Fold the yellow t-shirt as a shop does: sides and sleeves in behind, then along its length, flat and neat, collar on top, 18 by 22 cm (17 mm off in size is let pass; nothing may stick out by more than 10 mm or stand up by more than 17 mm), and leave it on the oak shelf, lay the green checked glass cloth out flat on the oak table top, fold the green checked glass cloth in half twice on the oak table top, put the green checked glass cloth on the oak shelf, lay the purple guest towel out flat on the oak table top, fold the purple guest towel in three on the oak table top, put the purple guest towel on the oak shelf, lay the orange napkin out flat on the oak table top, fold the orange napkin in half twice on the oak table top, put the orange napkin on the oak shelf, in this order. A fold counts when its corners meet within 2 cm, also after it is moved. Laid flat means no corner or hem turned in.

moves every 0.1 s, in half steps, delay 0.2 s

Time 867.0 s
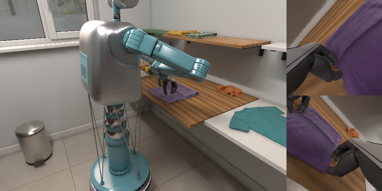C524 R537618524500600500587500549029t515525625i521569626m504569626e559560453 L533630590490599494414488451029t515475624i521431625m504431625e464558628

hold
hold
L498498499i500501500
L497492498e502490504
L493482496
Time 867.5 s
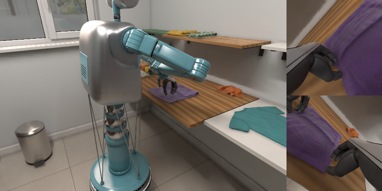C524 R537618524500600500587500549029t515525625i521569626m504569626e559560453 L532631590490599494414488451029t515475624i521431625m504431625e464558628

L488472493501500498500
R500502500 L478470485502502497500
L468474479503504495500
R500504500 L462480474503504495500
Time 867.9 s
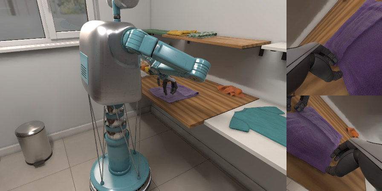C524 R537618524500600500587500549029t515525625i521569626m504569626e559560453 L531627589490599494414489451029t515475624i521432625m504431625e464556630

R500506500 L457484471503504495500
R500508500500498500500 L455490470504504493500e486504504
R500510500501498498500 L456496473505506491500e487508502
R500516500502496497500 L456506473505506491500e487516499
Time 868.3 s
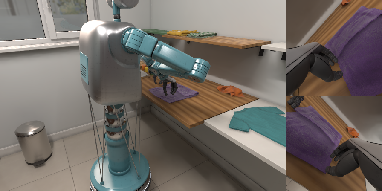C524 R537619524500600500587500549029t515525625i521569626m504569626e559561453 L523622583494600497412493453029t515475624i521432625m504431625e460557631

R500522500503492495500 L456514473505506491500
R501522498503492495500 L461516476502506492500
R499520497502494497500 L466516478502506492500
R500514500502496497500 L478512485
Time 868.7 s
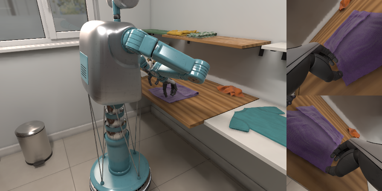C524 R537622524502600501585497553029t515525625i521569626m504569626e558562452 L514623578501600501410501457029t515475624i521432625m504431625e457560631

R500508500 L488506493501502498500
R500502500500498500500 L495502497
R500500500 L498502499
hold
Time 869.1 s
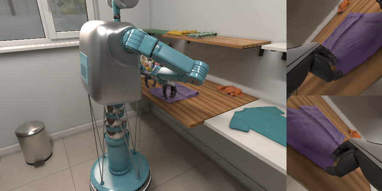C524 R537626523505600503583495555029t515525625i521569626m504569626e557563451 L509625574505600502409505460029t515475624i521432625m504431625e455563630

hold
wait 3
L502500501
hold
hold
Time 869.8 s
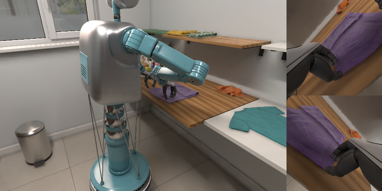C524 R537626523504600503583495556029t515525625i521569626m504569626e557563450 L508626574505600502409505460029t515475624i521432625m504431625e455564630

hold
R500502500 L500502500
R500506500 L500504500
R500510500 L500510500
R500514500 L500514500
R500518500 L500518500
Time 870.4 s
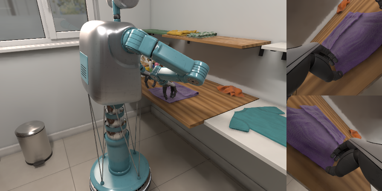C524 R537626523504600502583495556029t515525625i521569626m504569626e557563450 L509626575505600502409505460029t515475624i521432625m504431625e455564630

R500522500 L500522500
R502522501 L500522500e505504496
R500518500 L502518501
R500512500 L502510501
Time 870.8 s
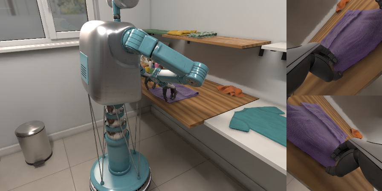C524 R538630523504600502583495556029t515525625i521569626m504569626e556565450 L509630575505600502409505460029t515475624i521432625m504431625e454565629

R500506500 L500506500
Re502496504 Li500499500
hold
hold
